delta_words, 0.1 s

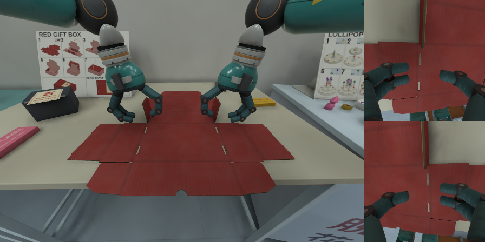R 111 194 292, -18 98 1, 98 18 1, 48, tips 0 -33 129, 12 32 131, -12 32 130. L -112 193 292, 19 98 0, 98 -19 1, 48, tips 0 33 130, 12 -32 131, -12 -32 131. Base. Head 0 35. Camera 244, 0 57 82, 100 0 0

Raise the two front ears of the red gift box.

R right 2 down 2 near 55 tipnear 1 tipright 2 close 1i500500500m500500500 L left 3 down 1 near 55 tipleft 2i500500500m500500500 B500500500
